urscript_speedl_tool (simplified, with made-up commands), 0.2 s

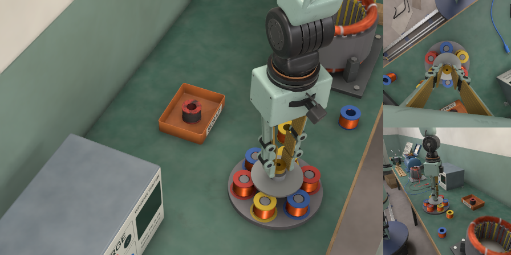R 168 969 795, 0 100 0, -91 0 -41, 30. Camera 1066, -1 74 68, 100 1 0

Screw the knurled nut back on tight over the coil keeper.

speedl(in_tool([0.000, 0.000, 0.000, 0.01, -0.01, 1.48]), a=5)
rq_move(226)
